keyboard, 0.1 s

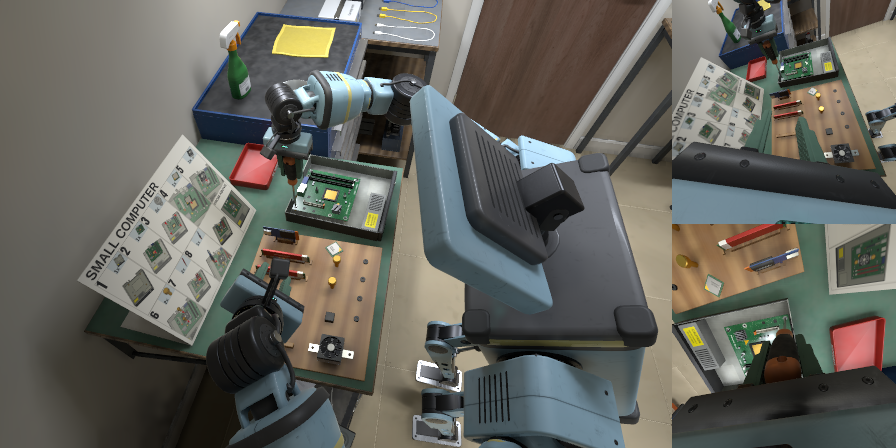R -115 742 706, 0 100 -4, -97 0 24, 33. L -104 586 310, 0 59 81, 81 47 -34, 35. Base. Camera 911, 0 81 59, 100 0 0

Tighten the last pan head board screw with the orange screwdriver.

R> a1 i1 q12 x33
